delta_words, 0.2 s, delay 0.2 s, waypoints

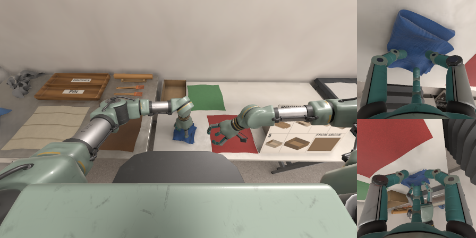R 191 595 273, -42 91 7, -80 -33 -49, 40, tips 0 -28 147, 25 14 147, -24 14 147. L 36 659 337, 6 100 -3, 74 -2 68, 45, tips 0 30 147, 28 -16 147, -26 -15 147. Base. Head 0 57. Camera 1495, 0 84 54, 100 0 0

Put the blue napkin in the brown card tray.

R right 0 open 1t500499500i500500500m500500500 L down 4 tipaway 2 cw 2 tipleft 4 open 1t500500500i499501500m500500500 B499500500
